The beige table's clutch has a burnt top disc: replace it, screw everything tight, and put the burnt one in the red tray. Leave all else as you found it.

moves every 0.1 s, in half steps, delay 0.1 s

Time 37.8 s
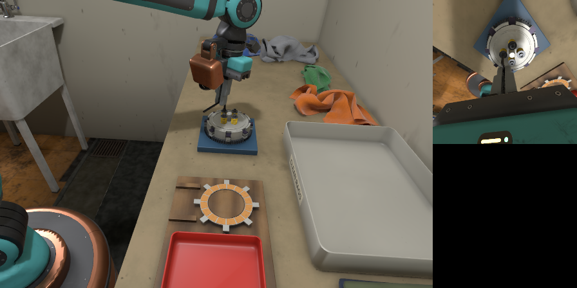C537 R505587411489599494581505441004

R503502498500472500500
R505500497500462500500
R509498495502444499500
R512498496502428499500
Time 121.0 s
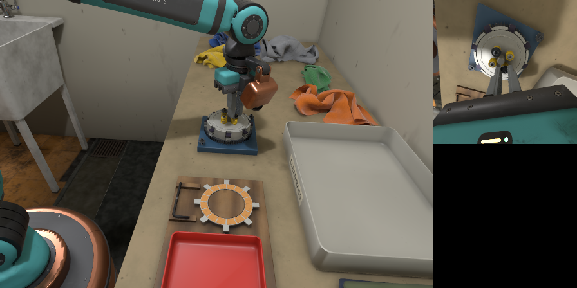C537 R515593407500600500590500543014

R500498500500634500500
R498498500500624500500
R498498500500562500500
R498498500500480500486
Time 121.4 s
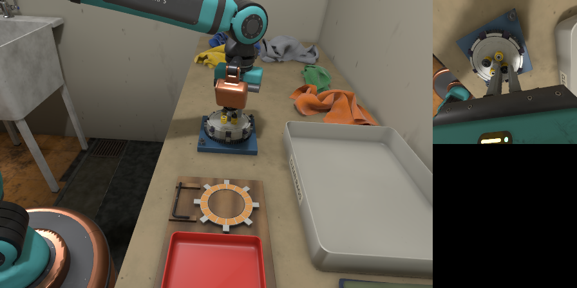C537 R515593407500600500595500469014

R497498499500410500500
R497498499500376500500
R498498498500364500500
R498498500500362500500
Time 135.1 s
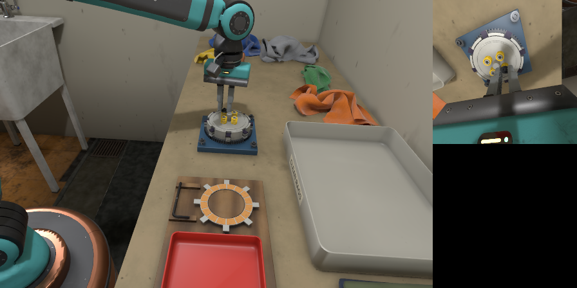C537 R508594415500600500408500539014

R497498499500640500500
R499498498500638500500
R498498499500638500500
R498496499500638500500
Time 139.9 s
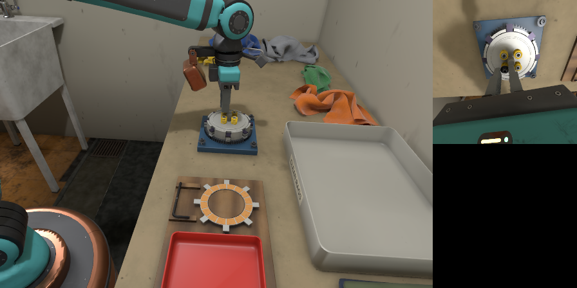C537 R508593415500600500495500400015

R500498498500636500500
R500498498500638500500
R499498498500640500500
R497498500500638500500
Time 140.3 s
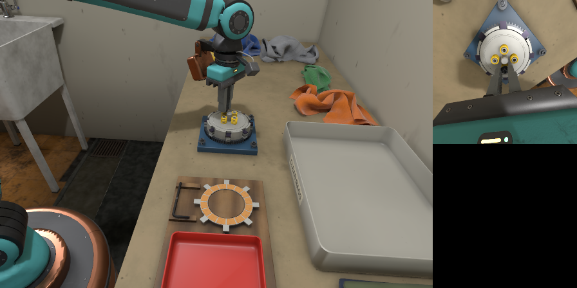C537 R508593415500600500425500434014

R497498500500638500500
R498498499500638500500
R498498499500640500500
R498498500500640500500
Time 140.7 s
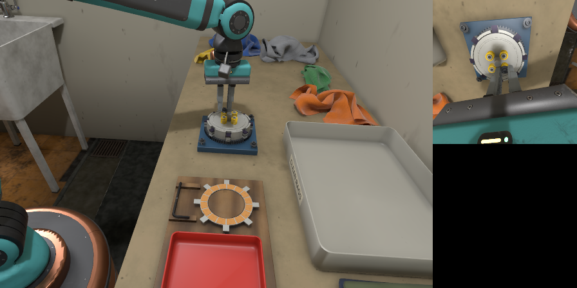C537 R508593415500600500400500499014

R498498500500638498500
R499498498499638498500
R499498498499638498500
R499496498500638500500
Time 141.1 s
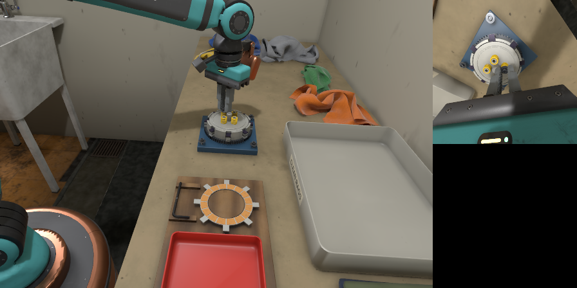C537 R508594415500600500439500579014

R497496500500638500500
R498496499500638500500
R498498499500638500500
R498498500500638500500
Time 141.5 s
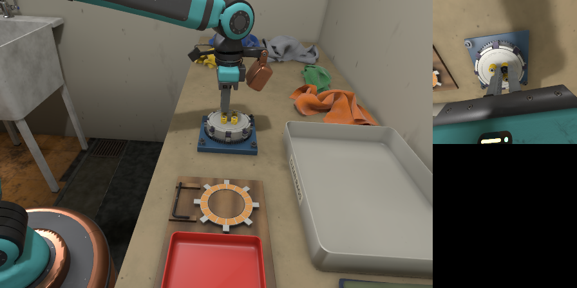C537 R508593415499600500505500600014

R498498500500638500500
R498498501499638498500
R499498498499640498500
R499498499500640500500
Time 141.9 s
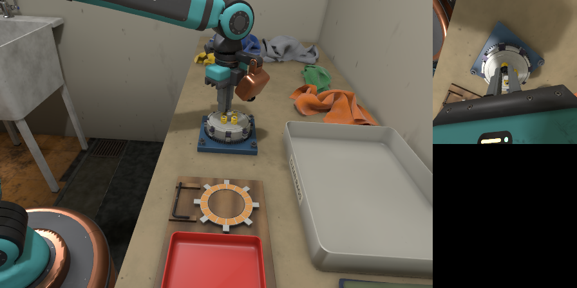C537 R508593415500600500576500565014

R498498499499638502500
R498498499499634502500
R498498500500624500500
R498498500500562500500
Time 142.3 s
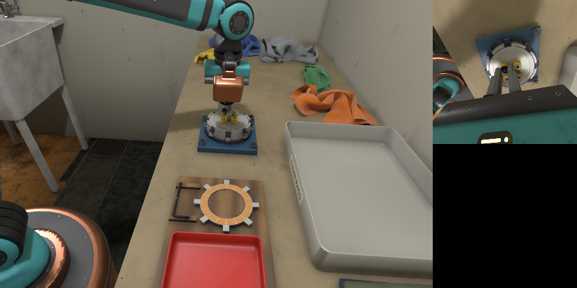C537 R508594415500600500600500491014

R498496500500480500486
R500496500500410500500
R500498498500376500500
R498498500500364500500
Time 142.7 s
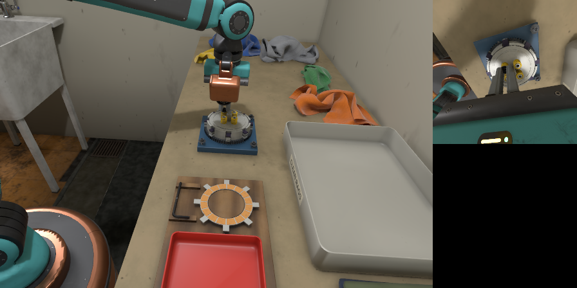C537 R508593415500600500599500510008

R498498500500362500500
R498498499500360500500
R498498499500360500500
R498498499500362500500
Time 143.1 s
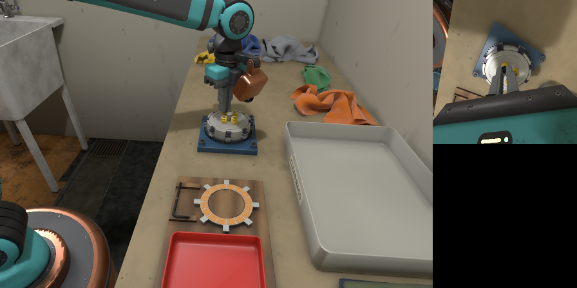C537 R508593415500600500561500579008

R499498498500362500500
R497498499502362499500
R498498499502362500500
R498498500502362500500
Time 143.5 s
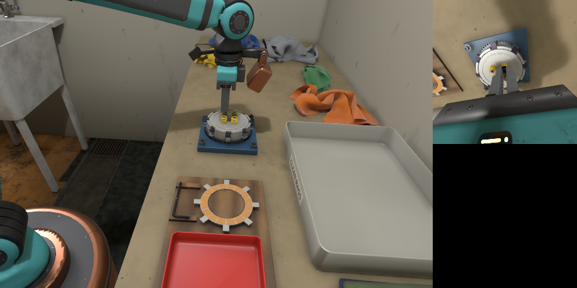C537 R508593415500600500494500600008

R498498500500362500500
R498498499500360500500
R498498499500360500500
R499498499500362500500
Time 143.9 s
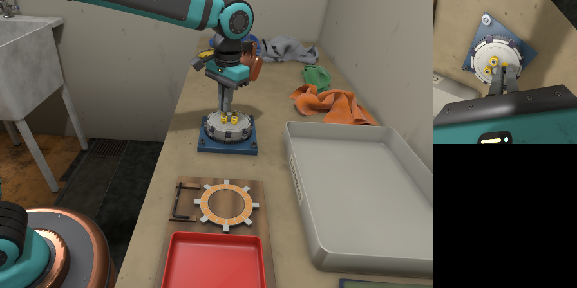C537 R508593415500600500423500564008

R499498498500362500500
R497498499500362500500
R498498498500362500500
R498498500500362500500
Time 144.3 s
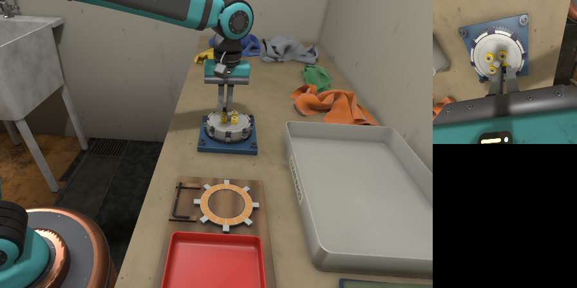C537 R508593415500600500402500479008

R498498500500362500500
R498498499500360500500
R498498499500360500500
R499498499500362500500
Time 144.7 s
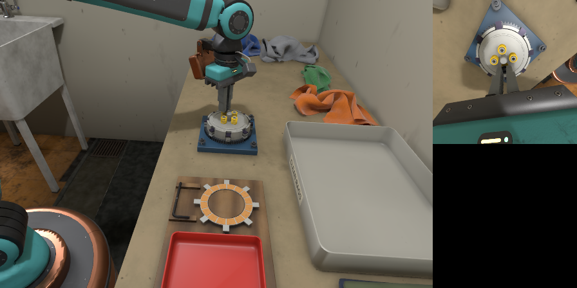C537 R508593415500600500440500420008

R499498498500362500500
R499498498500390500500
R498498498500434500500
hold
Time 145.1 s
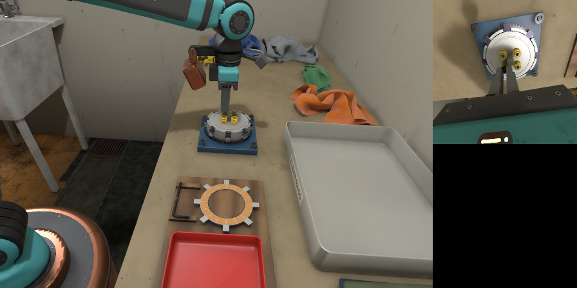C537 R508593415500600500513501401008

R498498500
R498498500498498500500
hold
hold
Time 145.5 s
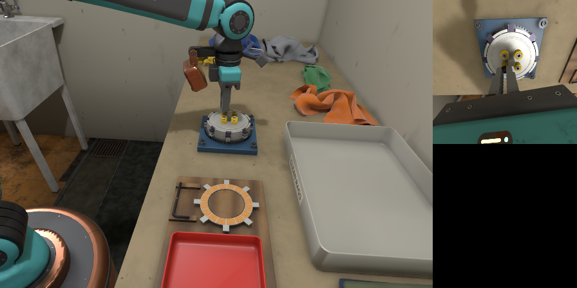C537 R508593415500600500516500401008

R498498500500546500510
R498498500500590500505
R498498498500626500500
R500498498500636500500
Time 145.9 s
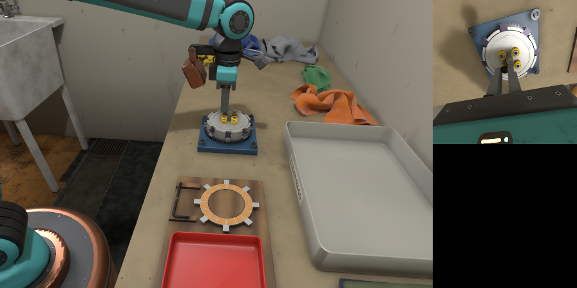C537 R508593415500600500476500403013

R500496498500638500500
R500496500500638500500
R497496500500638500500
R497498500500640500500
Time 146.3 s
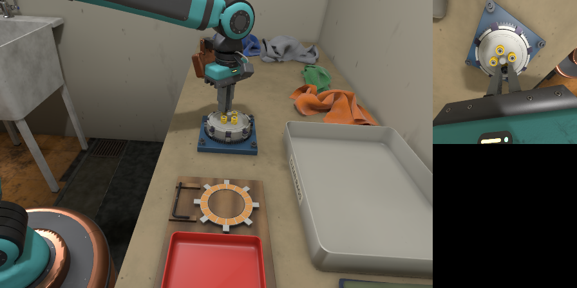C537 R508593415500600500419500442013

R498498499500640500500
R498498499500638500500
R498498500500638498500
R498498498500638498500
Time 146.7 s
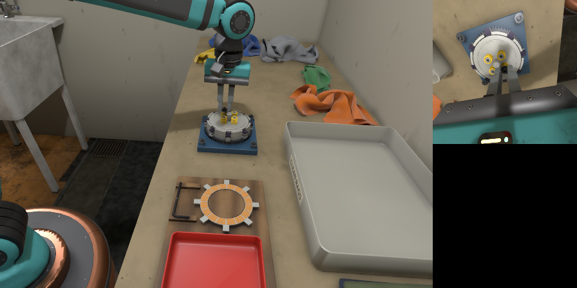C537 R508593415499600500402499520013

R498498499499638498500
R499498498500638500500
R499498498500638500500
R498496499500638500500
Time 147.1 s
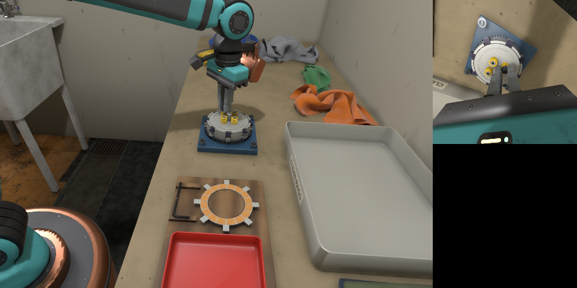C537 R508593415500600500447500585013

R497496501500638500500
R498498501500638500500
R498498500500640500500
R500498498500640500500
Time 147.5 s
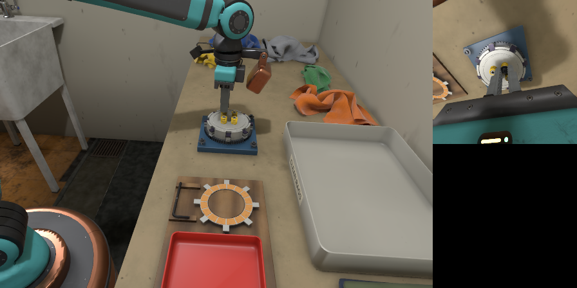C537 R508593415500600500525500597013

R499498498498638501500
R497498499498638501500
R499498501500638500500
R497498501500638500500
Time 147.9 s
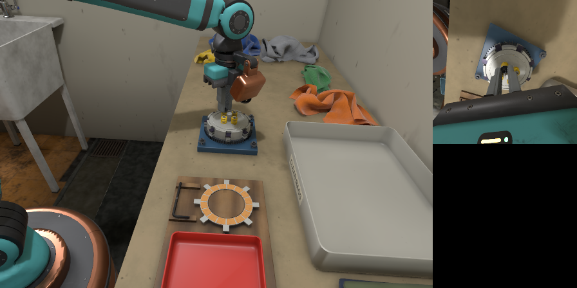C537 R508593415500600500588500548013

R498496499500634500500
R498498500500626500500
R500498500500562500500
R500498500500480500487
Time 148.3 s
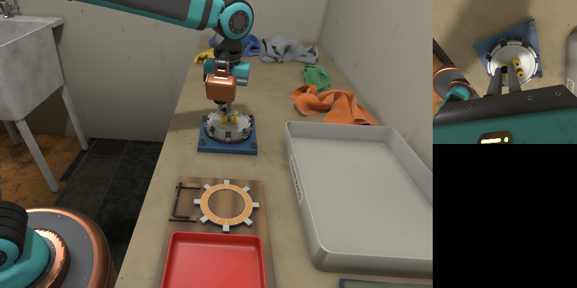C537 R508593415500600500597500474013

R499498498500408500500
R498496499500374500500
R498496498500364500500
R498496498500362500500
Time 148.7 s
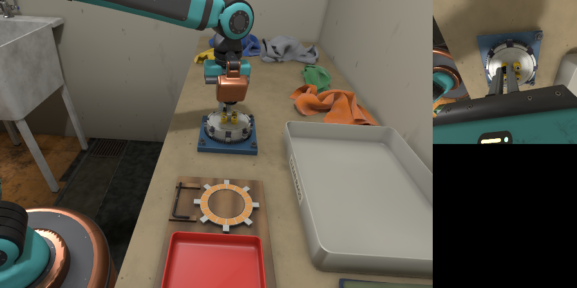C537 R508593415500600500598500521009

R499496497500362500500
R498496499500362500500
R498496499500362500500
R499496498500362500500
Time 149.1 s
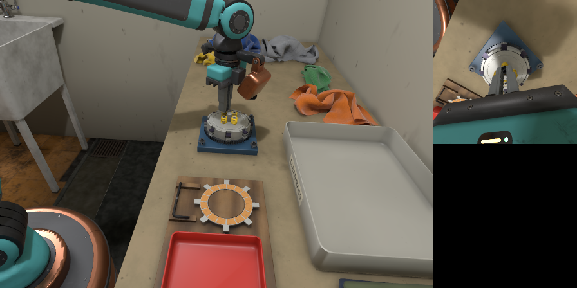C537 R508593415500600500544500590009

R499496498502362499500
R500496498502362500500
R500496500502360500500
R500496500500360500500
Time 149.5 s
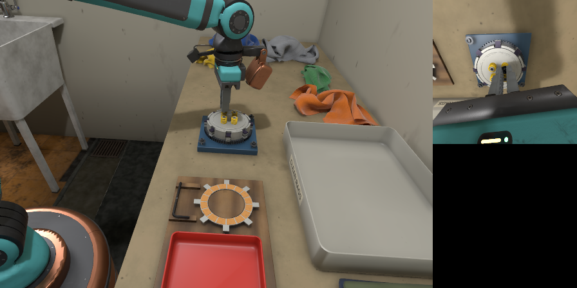C537 R508593415500600500474500597009

R500496500500362500500
R500496500501362498500
R500498500503362500500
R500498500502362499500
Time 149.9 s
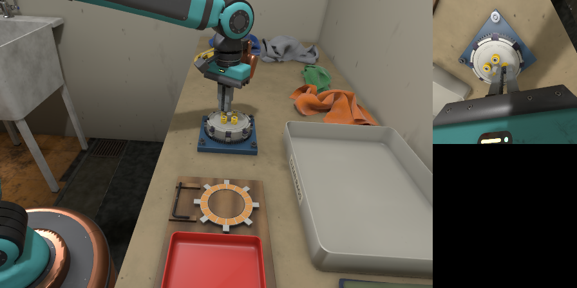C537 R508593415500600499412500548009

R500498500500362500500
R498496500500362500500
R498496500500360500500
R498496500500360500500
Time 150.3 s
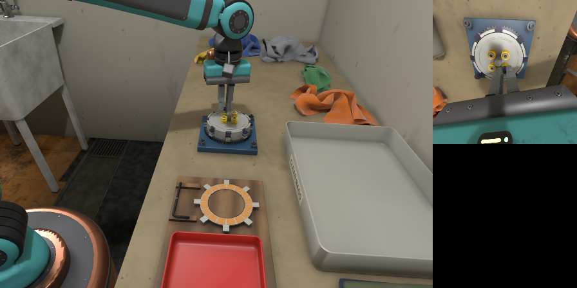C537 R508593415500600500409500459009

R498496499500362500500
R498496499500362500500
R499496499500362500500
R497494499500362500500
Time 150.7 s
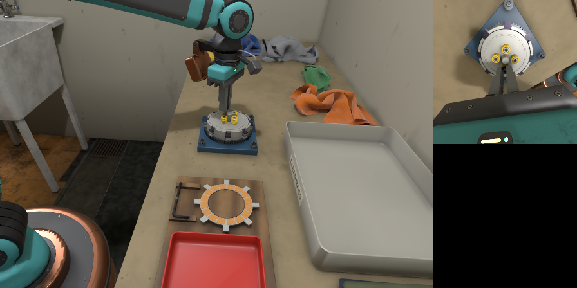C537 R508593415500600500467500406009

R498492501500390500500
R498494500500434500500
hold
hold
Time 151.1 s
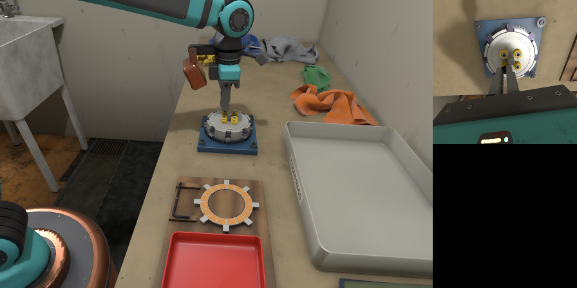C537 R508592415500600500515500401009

hold
R498494500500506500500
R495480503500538500500
R489468508500576500500
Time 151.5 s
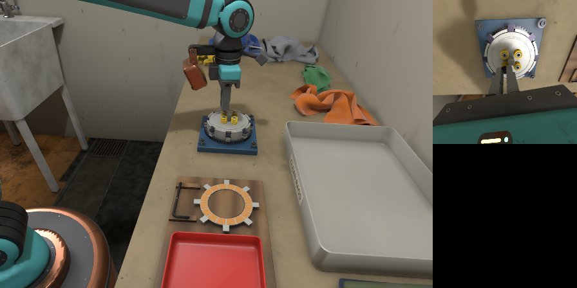C537 R508592415500600500510500401009

R480468520500608500500
R471480529500622500500
R466492535500628500500
R463496538500630500500
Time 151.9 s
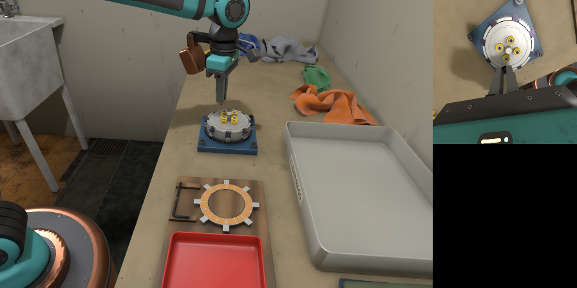C537 R504588419500600500446500416009

R463498538500632500500
R464500537500632500500
R466510534500632500500
R472520529503630499500
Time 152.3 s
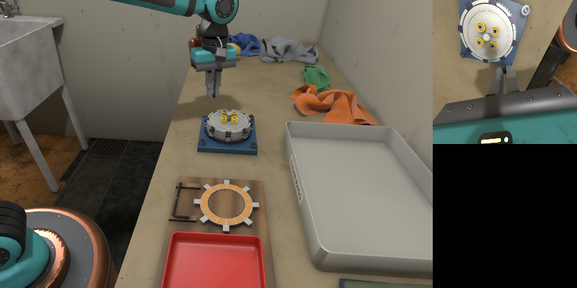C537 R499588425500600499405500468009

R476532523502632499500
R485542513502634500500
R491550505500634500500
R496554501500626500500
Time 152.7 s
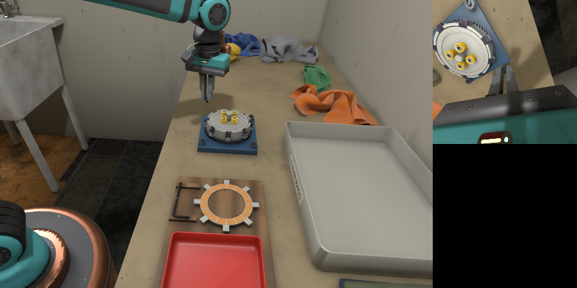C537 R496595429500600500415500552009

R497554499500608500500
R499550499500572500500
R500540497
R498526499
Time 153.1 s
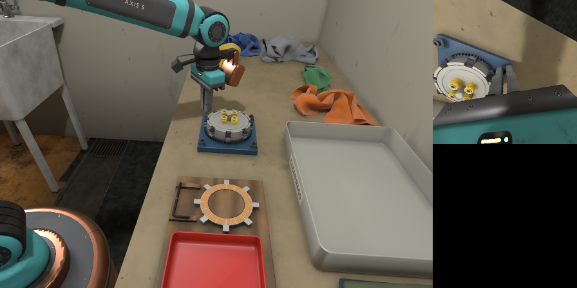C537 R495604429499600500450500586009

R498510499501502498510
R498500499501500498505
hold
hold
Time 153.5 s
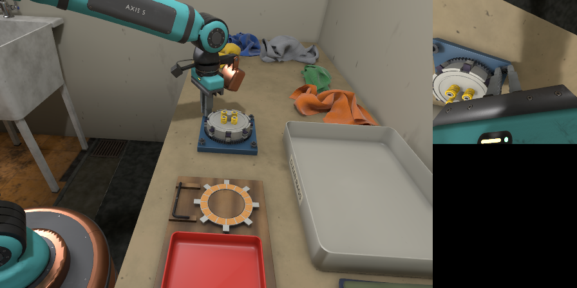C537 R495606429500600500451500587014

hold
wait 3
R498474499500498500507
R499448497
R504418493500492500500
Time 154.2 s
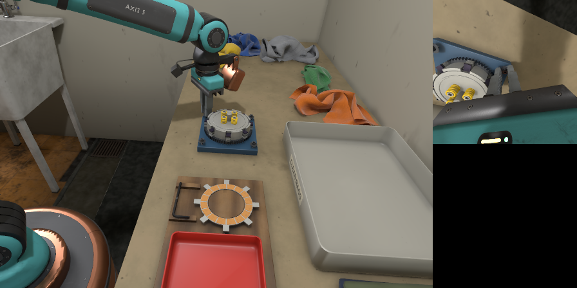C537 R495604429500600500450500587021

R514406483500484500500
R536424459500478500500
R558452435500478500500
R566482424500480500500
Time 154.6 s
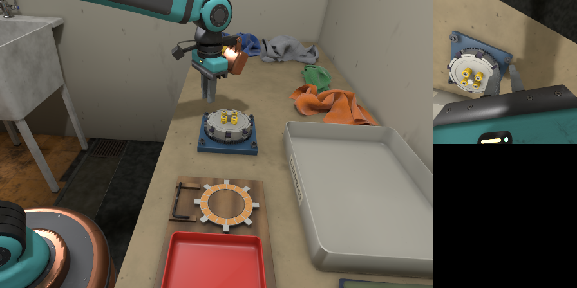C537 R498592427500600500444500583021

R565494428500482500500
R551498441498484499500
R538498454498488499500
R522498471
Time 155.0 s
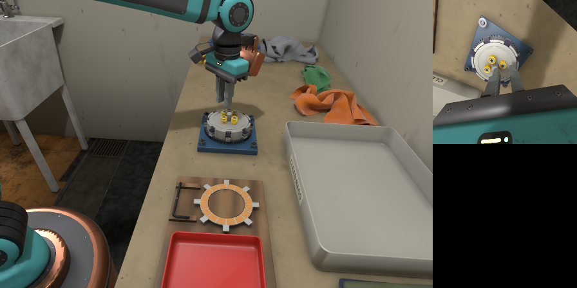C537 R509590415500600501435499576021

hold
hold
hold
R497512500
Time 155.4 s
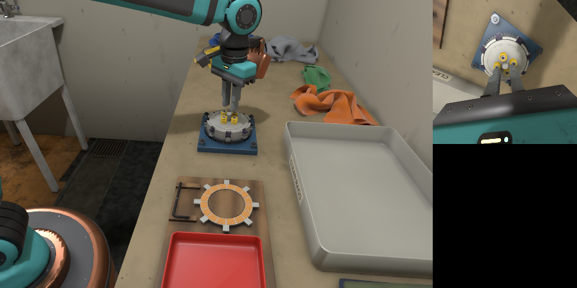C537 R512590411500600500433500574021

R497524500
R497528500
R500522500
R500512500
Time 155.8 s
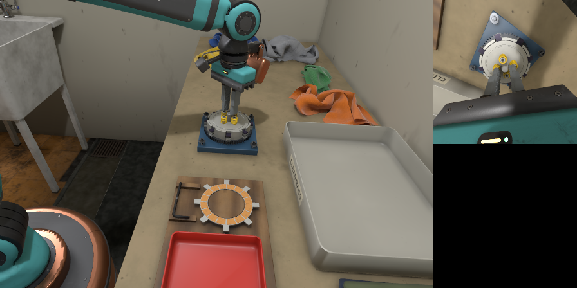C537 R511593411500600500433500574021

hold
R497500500
R497498500500500500479
hold
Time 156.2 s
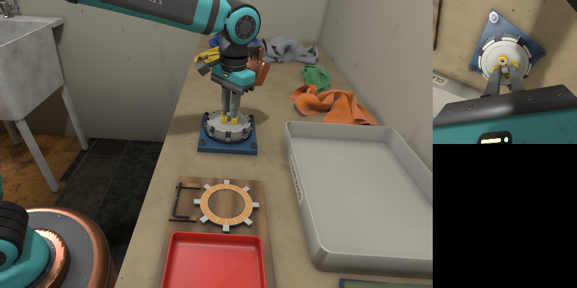C537 R512595411500600500433500574021

hold
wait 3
R499476499
R499454501
R499430513
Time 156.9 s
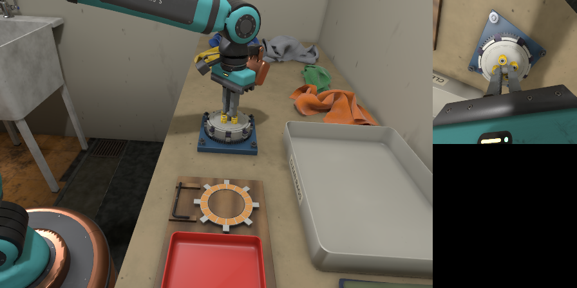C537 R512593411500600500433500574014

R502420531
R509438562
R513464587
R516488604
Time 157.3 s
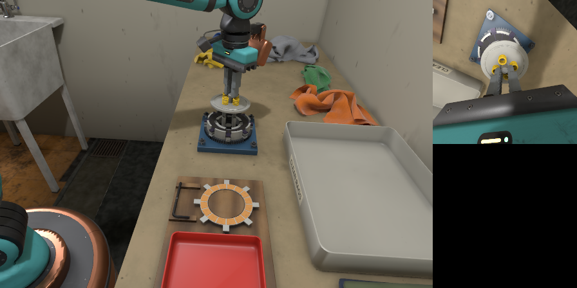C537 R512582417500600500433500574014

R515496611
R514496613
R515500611
R515518600
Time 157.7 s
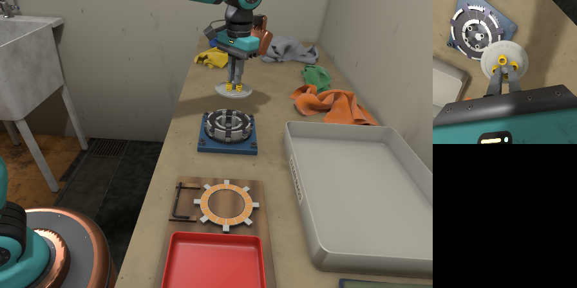C537 R515582436500600499433500574014

R513544584
R507572555
R503592527
R499598507
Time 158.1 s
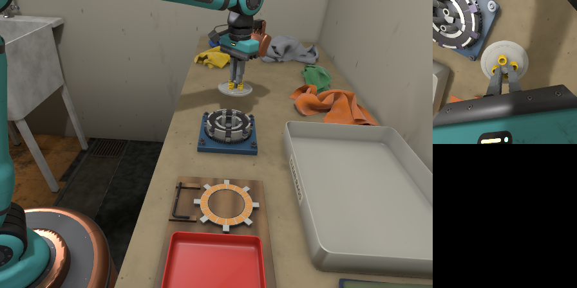C537 R518590450500600499433500574014

R499592499
R497574497
R497552497
R499526499
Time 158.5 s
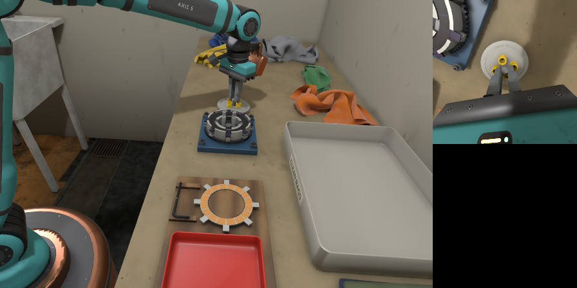C537 R518606450500600500433500574014

R499510499500500500510
R499500499500500500507
hold
hold
